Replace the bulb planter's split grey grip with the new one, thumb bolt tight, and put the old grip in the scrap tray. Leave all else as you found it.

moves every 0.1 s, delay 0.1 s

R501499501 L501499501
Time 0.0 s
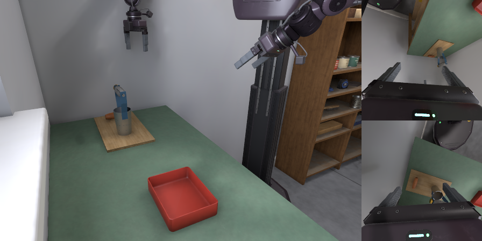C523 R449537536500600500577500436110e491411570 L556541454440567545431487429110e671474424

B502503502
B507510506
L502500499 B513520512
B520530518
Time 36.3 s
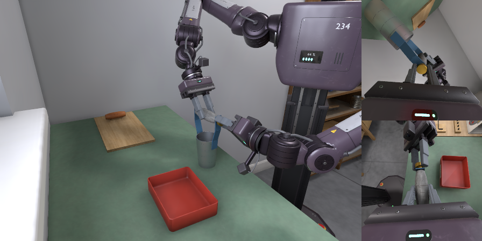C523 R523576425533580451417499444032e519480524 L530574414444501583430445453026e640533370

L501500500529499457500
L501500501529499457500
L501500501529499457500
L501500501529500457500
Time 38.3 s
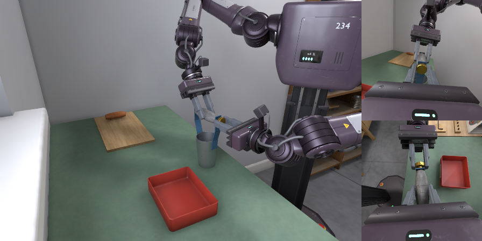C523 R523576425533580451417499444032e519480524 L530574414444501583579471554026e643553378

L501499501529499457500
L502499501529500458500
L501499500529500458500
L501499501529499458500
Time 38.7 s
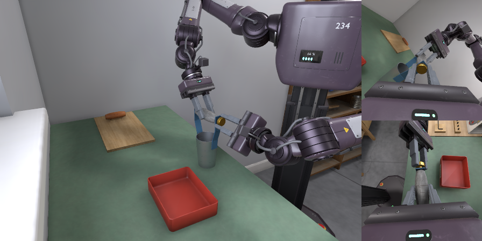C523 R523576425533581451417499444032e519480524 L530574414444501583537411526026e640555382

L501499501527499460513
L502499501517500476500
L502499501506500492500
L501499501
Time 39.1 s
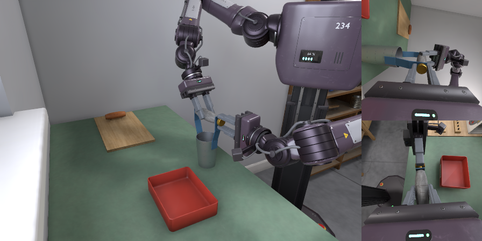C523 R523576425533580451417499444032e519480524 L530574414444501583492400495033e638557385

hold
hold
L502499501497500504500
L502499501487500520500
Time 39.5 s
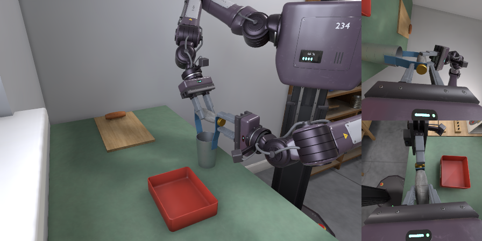C523 R523576425533581451417499444032e519480524 L530574414444501583493400497039e638557385

L502499500476500536500e506494490
L502499500470500543500
L502499500469500545500
L501499501469501545500
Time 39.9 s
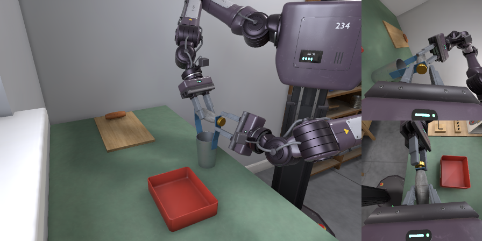C523 R523576425533581451417499444032e519480524 L531574414443501582551422536039e642555380

L501499501470501545500
L501499500470500545500
L502499500470500545500
L502499500470500544500
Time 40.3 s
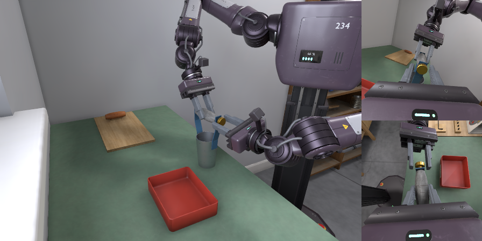C523 R523576425533580451417499444032e519480524 L530574414444501583583495556039e644551376

L501499501470500544500
L501499501469500545500
L502500501469500545500
L502499500470500544500
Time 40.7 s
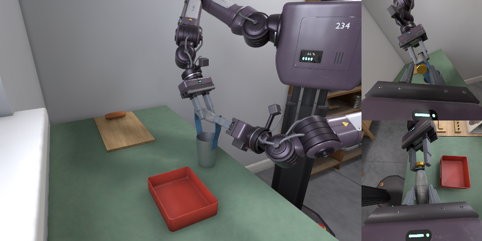C523 R523576425533580451417499444032e519480524 L530574414444501583559571539039e646547373

L501499500470500544500
L501499501470501545500
L501499501470501545500
L501500501470500545500
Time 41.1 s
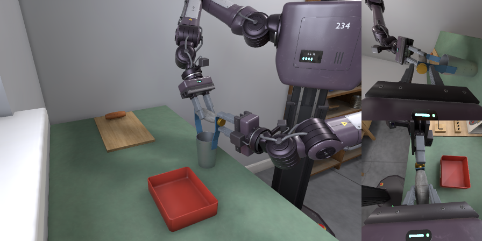C523 R523576425533580451417499444032e519480524 L530574414444501583497600496039e646543370

L502499501470500545500
L502499500470500544500
L501499500470500544500
L501499501470501545500
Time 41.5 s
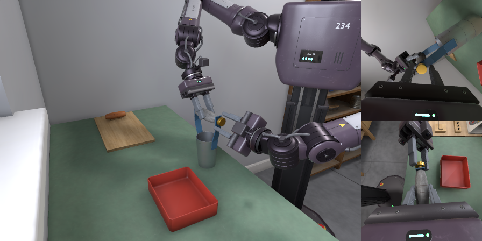C523 R523576425533581451417499444032e519480524 L530574414444501583436563456039e645538369

L501500501470501545500
L501499500470500545500
L502499501470500544500
L502499501470500544500
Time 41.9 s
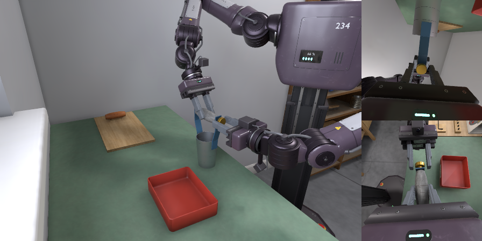C523 R523576425533580451417499444032e519480524 L530574414444501583418485444039e642534369

L501500500470501545500
L501499500470501545500
L501499501470500544500
L501499501470500544500e485494507
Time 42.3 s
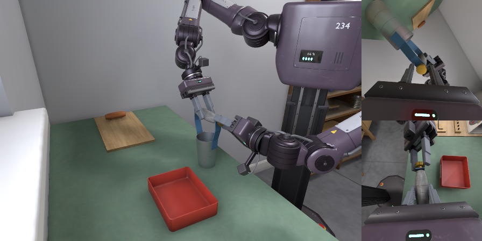C523 R523576425533580451417499444032e519480524 L530574414444501583454417469039e637531371

L502499501471501543500
L502499501478501532500
L501499501487500519500
L501499501494500509500
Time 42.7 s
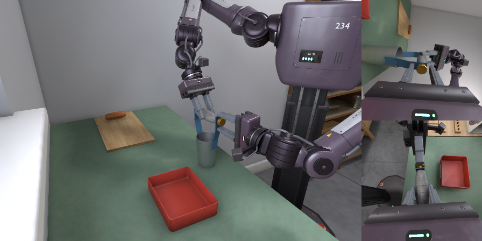C523 R523576425533580451417499444032e519480524 L530574414444501583500400502039e633529373

L502499501498500503500
hold
L501499500500500500461
hold
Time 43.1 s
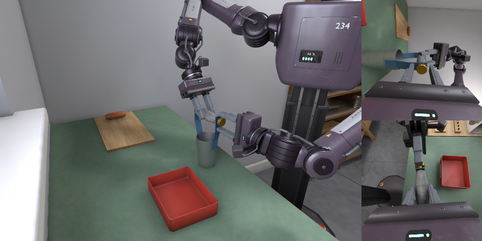C523 R523576425533580451417499444032e519480524 L530574414444501583503400504039e633529373

hold
L502499501
hold
R501499500500500501500
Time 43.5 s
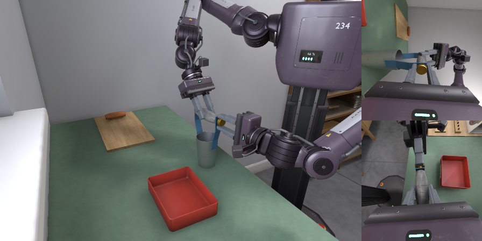C523 R523576425533580451418499443032e519480524 L530574414444501583503400504026e633529373

hold
hold
L502499501513500481500
L502499501525500463500
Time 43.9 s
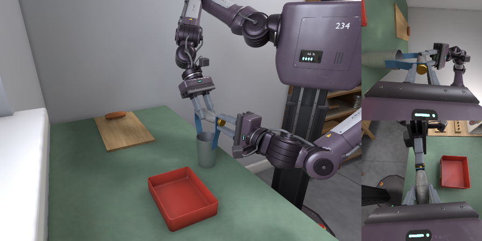C523 R523576425533581451418499443032e519480524 L530574414444501583491401495026e634530372

R501500501 L502499501529500458500
L502499501529499458500
L502499501529499457500
L501499501529500457500
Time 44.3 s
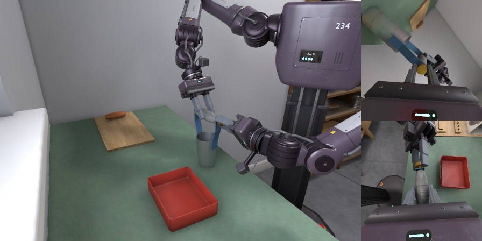C523 R523576425533580451418499443032e519480524 L530574414443501582435438456026e639532370

L501498500529500458500
L502498500529499458500
L502498500529499458500
L502498500529499458500
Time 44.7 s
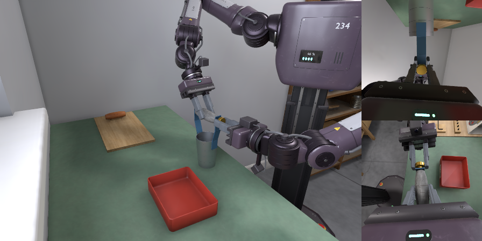C523 R522576425533580450418499443032e519480524 L530574414444501583418513444026e643535369

L502498500529499457500
L501498500529500457500
L501498500529499458500
L501499500529499458500
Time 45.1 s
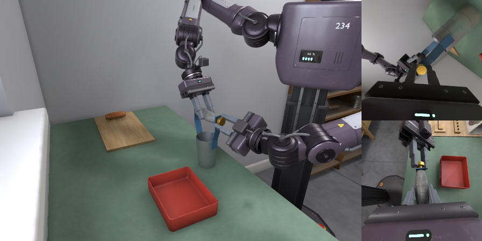C523 R522576425533580450417499444032e519480524 L530574414444501583451580466026e646539369

L501499500529499458500
L501499500529499457500
L501499500529499457500
L501499500529499457500
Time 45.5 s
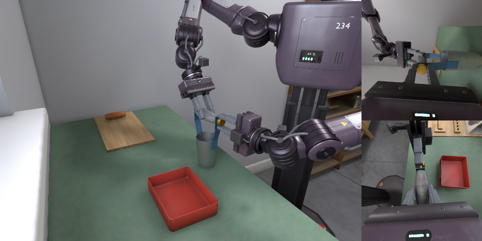C523 R522576425532581450417499444032e519480524 L531574414444501583514599509026e647544371

L501500500529499458500
L501500500529499458500
L501500501529499457500
L501500501529500457500
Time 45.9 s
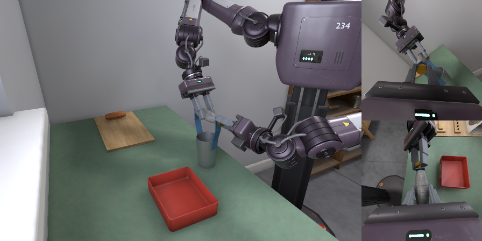C523 R523576425532581450417499444032e519480524 L531574414443501583568557546026e646548374

L500500501529500457500
L501500500529500457500
L501500501528500458500
L501500501529500458500e494505506
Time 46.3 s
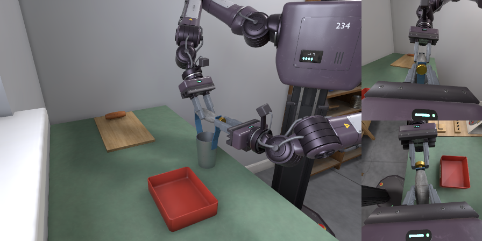C523 R523576425532581451417499444032e519480524 L531574413444501583581481555026e644552377

L501500501529500457500
L501500501529500457500
L501500501529500457500
L502500501529500458500
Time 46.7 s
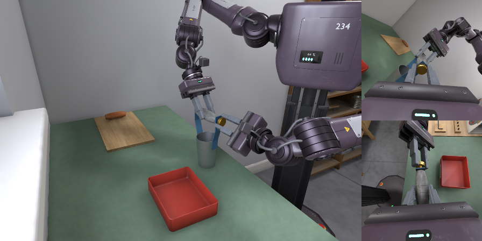C523 R523576425533581451417499444032e519480524 L530574413443501582544416531026e641555381

L502500501529500458500
L502499501527500461500
L502499501517500476500
hold
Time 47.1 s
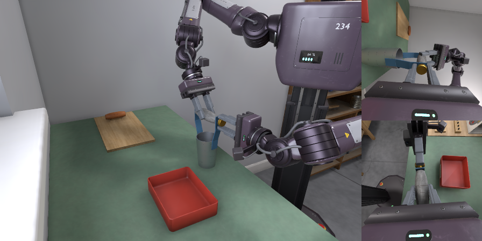C523 R523576425533581451418499443032e519480524 L531574413443501582492400496026e639557384

hold
hold
L504498497
L508498492e503493493
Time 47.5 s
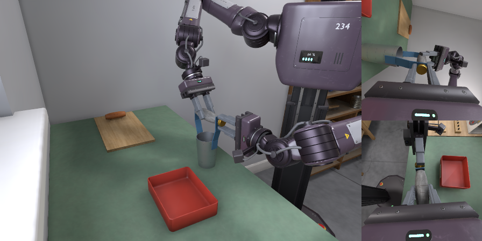C523 R523576425533581451418499443032e519480524 L531574413443501582492400496026e639557384

L513498485e507490488
L517498479e508489486
L521498474e510488483
L522498471500500500500e511485483
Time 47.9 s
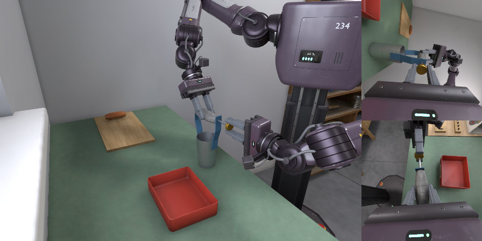C523 R523576425533581451418499443032e519480524 L537574403444501583492400496026e644553378

L522498470e511482483
L521498471e508482485
L518498476e504485489
L514498483
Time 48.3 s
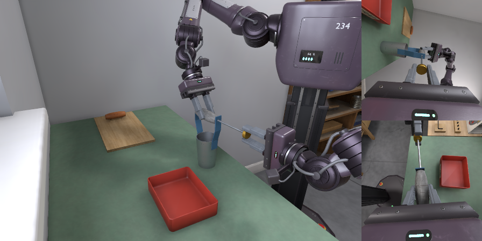C523 R523576425532581451417499444032e519480524 L546574391444501583492400496026e649547371

L509499491
hold
hold
hold
hold
